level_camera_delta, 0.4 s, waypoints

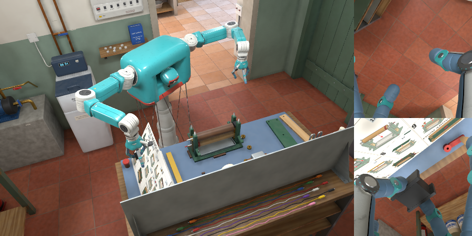R -278 1002 848, 0 100 0, -91 0 -42, 22, tips 0 -17 121, 76 0 122, 0 18 122, -76 0 122. L 338 1030 1501, 0 100 0, -98 0 -20, 52, tips 0 33 123, 92 0 112, 0 -33 123, -95 0 110. Base. Camera 1292, -6 67 74, 100 8 0

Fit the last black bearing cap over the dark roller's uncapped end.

R572458557500503501485t500529479i500500500m500460465r500500500 L500500500i504500496m500499500r499500499 B500500500
